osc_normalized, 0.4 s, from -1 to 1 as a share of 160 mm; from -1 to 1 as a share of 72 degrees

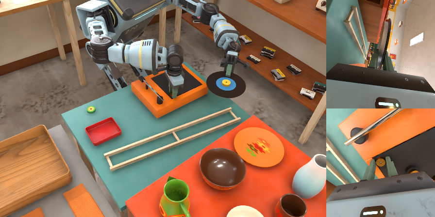R 613 -281 76, 0 0 -100, -88 48 0, 30. L 765 -73 133, 43 -90 -1, 1 0 100, 13. Camera 1231 -1097 1030, -44 54 -72, 75 66 3

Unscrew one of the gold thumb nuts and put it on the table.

[0.000, 0.000, 0.000, 0.000, 0.000, -0.002, 1.00, 0.000, 0.000, 0.000, 0.000, 0.000, 0.000, 1.00]
